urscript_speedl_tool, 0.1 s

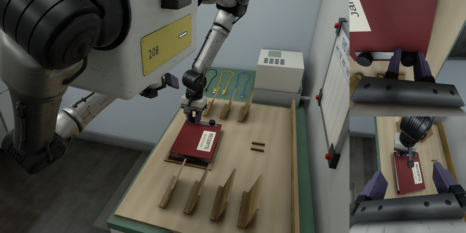R -49 436 903, 55 55 63, 83 -47 -31, 94. L 68 648 1041, 0 100 0, -87 0 49, 29. Base. Camera 721, -1 52 85, 100 2 0

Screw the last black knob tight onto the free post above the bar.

speedl(in_tool([0.000, 0.000, 0.000, 0.00, 0.00, 0.00]), a=5) # right
rq_move(0) # right
speedl(in_tool([0.004, 0.000, 0.008, 0.00, 0.00, 0.00]), a=5) # left
rq_move(158) # left
set_base([0.000, 0.000, 0.00])
